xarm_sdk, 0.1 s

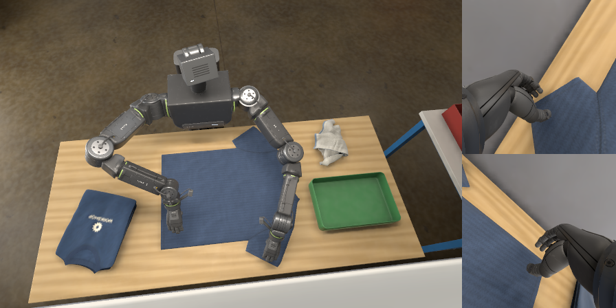R 542 -135 139, -1 0 -100, 100 0 -1, 36, tips 13 15 104, 18 64 105, 3 64 105, -10 65 102, -23 66 91. L 687 233 64, 0 0 -100, -91 41 0, 36, tips 12 -15 105, 18 -64 105, 3 -64 105, -10 -64 102, -23 -66 91. Base. Camera 803 46 1320, -44 6 -90, 11 99 1
right.set_servo_cartesian([542.1, -135.5, 138.6, -179.6, 0.0, 90.0])
right.set_gripper_position(383)
right.move_thumb(12.8, 15.0, 104.1)
right.move_index(17.6, 63.8, 105.2)
right.move_middle(3.4, 64.0, 105.4)
right.move_ring(-10.4, 64.5, 102.3)
right.move_little(-22.9, 66.1, 91.4)
left.set_servo_cartesian([687.2, 232.8, 63.8, -180.0, -0.1, -114.0])
left.set_gripper_position(377)
left.move_thumb(12.3, -15.2, 104.5)
left.move_index(17.6, -63.5, 105.2)
left.move_middle(3.5, -63.6, 105.3)
left.move_ring(-10.4, -64.1, 102.3)
left.move_little(-22.9, -66.1, 91.4)
base.move(0.0, 0.0, 0.0)

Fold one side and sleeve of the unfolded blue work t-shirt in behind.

right.set_servo_cartesian([562.3, -169.1, 104.9, -179.9, 0.1, 89.9])
right.set_gripper_position(386)
right.move_thumb(13.0, 14.9, 104.1)
right.move_index(17.6, 64.1, 105.2)
right.move_middle(3.4, 64.0, 104.9)
right.move_ring(-10.5, 64.3, 102.3)
left.set_servo_cartesian([690.2, 231.9, 55.7, -180.0, -0.2, -114.2])
left.set_gripper_position(375)
left.move_thumb(12.2, -14.9, 104.5)
left.move_index(17.6, -63.9, 105.2)
left.move_middle(3.5, -63.7, 104.9)
left.move_ring(-10.5, -64.0, 102.2)
